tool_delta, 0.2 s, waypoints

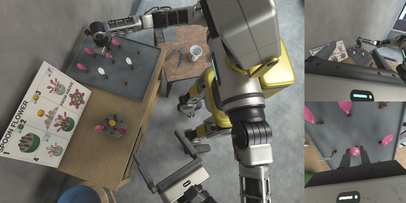R -238 1024 581, 0 100 1, 31 0 95, 27. L 17 535 52, -53 16 83, 84 19 50, 110. Base. Camera 1113, 0 96 30, 100 0 0

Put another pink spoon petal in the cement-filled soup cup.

R487481478500500482490 L500500500 B500500500
